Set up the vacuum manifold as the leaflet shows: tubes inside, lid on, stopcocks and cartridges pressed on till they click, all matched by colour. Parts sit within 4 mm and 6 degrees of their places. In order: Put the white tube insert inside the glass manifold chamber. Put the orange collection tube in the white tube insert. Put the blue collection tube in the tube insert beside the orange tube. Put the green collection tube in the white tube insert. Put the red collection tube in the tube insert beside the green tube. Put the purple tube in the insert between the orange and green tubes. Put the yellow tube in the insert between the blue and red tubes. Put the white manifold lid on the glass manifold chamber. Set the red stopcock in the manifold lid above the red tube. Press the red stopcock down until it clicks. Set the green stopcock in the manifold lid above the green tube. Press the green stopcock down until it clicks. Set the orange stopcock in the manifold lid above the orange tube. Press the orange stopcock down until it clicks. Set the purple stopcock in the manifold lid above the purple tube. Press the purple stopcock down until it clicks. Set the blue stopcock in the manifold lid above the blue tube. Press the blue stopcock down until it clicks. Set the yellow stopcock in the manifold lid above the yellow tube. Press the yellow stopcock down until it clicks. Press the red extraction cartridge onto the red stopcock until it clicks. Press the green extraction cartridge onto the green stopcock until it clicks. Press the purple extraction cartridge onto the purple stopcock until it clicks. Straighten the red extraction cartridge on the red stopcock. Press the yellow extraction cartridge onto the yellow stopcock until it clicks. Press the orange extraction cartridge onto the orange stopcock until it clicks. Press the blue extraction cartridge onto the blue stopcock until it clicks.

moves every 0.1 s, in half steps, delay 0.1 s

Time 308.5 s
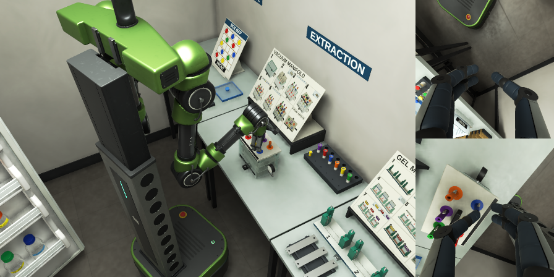C545 R532784520497600494455493411024t500478648i512519646m488519647e456764474 L375798632513599496405514530022t500520646i512481646m488482646e399764547

R529454498501476491500t500498499
R550472502503466486500t500510496
R567498509505460485500t500512496
R573514513503458484500t500509497
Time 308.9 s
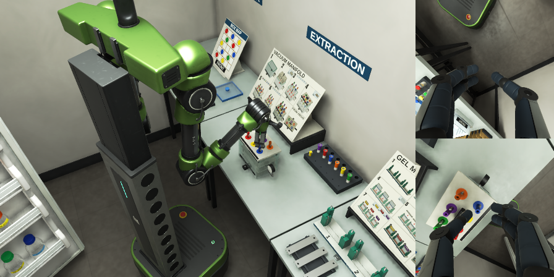C545 R538777521504600495470496405029t500473648i512519646m488519647e463765478 L375798632513599496405514530022t500520646i512481646m488482646e399764547

R575524518503458484500
R574528521501456485500
R572532522499456487500
R571534522498456488500
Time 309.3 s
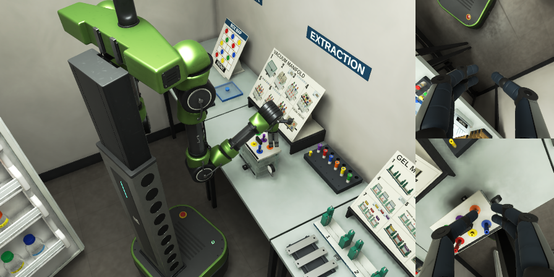C545 R552781524514599498496499400023t500479646i512519646m488519647e472765482 L375798632513599496405514530022t500520646i512481646m488482646e399764547

R571536522496456489500
R571536524495456491500
R571536524493456494500
R571538524492456497500
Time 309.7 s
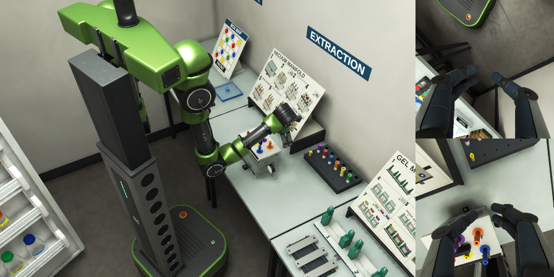C545 R565788529520598500524495403023t500480646i512519646m488519647e484764486 L375798632513599496405514530022t500520646i512481646m488482646e399763547

R571540524491456499500
R570540527490456502500
R570538527491456504500
R568538526489458506500
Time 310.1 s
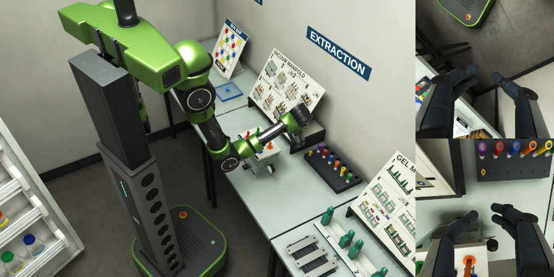C545 R579796534520598500550490414023t500480646i512519646m488519647e499760491 L375798632513599496405514530022t500520646i512481646m488482646e399763547

R567540524488458509500
R565540525489458511500
R563540525490458512500
R558540523490460512500
